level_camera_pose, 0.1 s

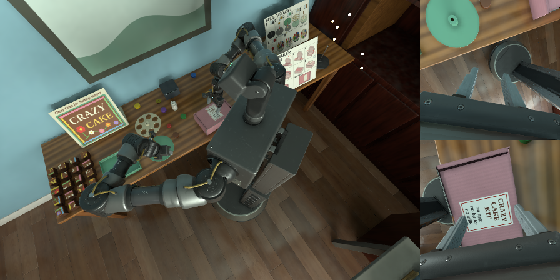R -45 1087 726, -23 96 -13, -58 -3 82, 88. L -298 973 362, 13 97 22, 99 -13 -3, 45. Base. Camera 1219, -5 91 41, 100 6 0
R489772432477596487442497582088 L425743340513597522599487497045 B500500500

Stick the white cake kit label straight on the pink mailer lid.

R482759427481597483445503583088
